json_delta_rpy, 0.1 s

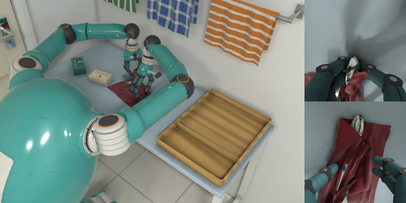R 492 5 30, -32 0 -95, -95 0 32, 65, tips 0 -42 145, 12 40 147, -12 40 147. L 583 139 17, 0 -1 -100, 88 -47 0, 0, tips 0 13 145, 12 -5 146, -12 0 145. Base. Camera -294 -730 966, 56 47 -68, 65 -76 1

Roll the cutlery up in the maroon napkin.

{"right": {"position": {"x": -0.1, "y": -0.2, "z": -1.5}, "grip": 0.53}}
